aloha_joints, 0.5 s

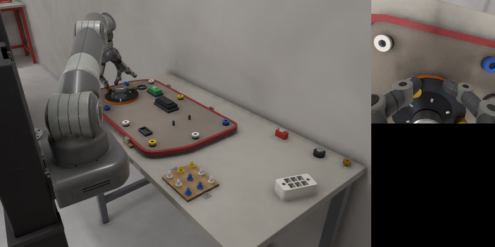R joints -65 68 2 34 -30 95 22, 366 701 942, -1 0 -100, 96 28 -1, 33, tips 0 -30 177, 30 125 157, 0 25 178, -30 122 159. Torso joints 762. Base. Camera -54 -757 1516, 44 76 -48, 86 -51 -2
[-1.142, 1.183, 0.042, 0.586, -0.524, 1.652, 0.381, 0.21, 0.000, -0.030, 0.177, 0.030, 0.125, 0.157, 0.000, 0.025, 0.178, -0.030, 0.122, 0.159, 0.762, 0.000, 0.000, 0.000]

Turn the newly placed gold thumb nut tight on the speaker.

[-1.096, 1.050, 0.058, 0.846, -0.481, 1.483, 0.426, 0.19, 0.000, -0.026, 0.176, 0.030, 0.125, 0.157, 0.000, 0.025, 0.178, -0.030, 0.124, 0.157, 0.762, 0.000, 0.000, -0.002]
